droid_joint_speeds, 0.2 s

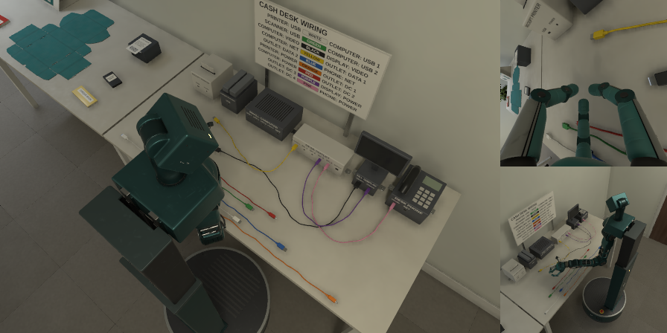R joints -56 0 112 155 24 23, 397 404 82, 53 56 -64, -45 -46 -77, 19, tips 0 -18 152, 16 9 152, -15 9 152. Torso joints 595. Base. Camera -162 -403 1292, 40 35 -85, 63 -77 -3

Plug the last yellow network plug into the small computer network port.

[0.35, 0.02, -0.02, 0.63, -0.23, -0.56, 0.81, 0.000, -0.019, -0.001, 0.019, 0.010, 0.000, -0.018, 0.010, -0.001, 0.000, 0.000, 0.000, 0.00]
